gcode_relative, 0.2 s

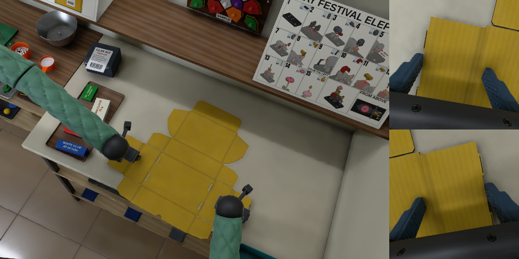R 761 -395 21, 35 -4 -94, 14 -99 9, 86. L 696 49 21, 33 13 -94, 15 -99 -8, 85. Camera 350 -406 1281, 41 22 -89, 60 -80 8

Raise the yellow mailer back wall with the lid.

T1 G91 G1 X-0.3 Y3.1 Z3.8 A-6.2 B-0.9 C0.0 S81.1
T2 G91 G1 X0.4 Y-3.0 Z4.8 A5.8 B0.7 C0.0 S81.1
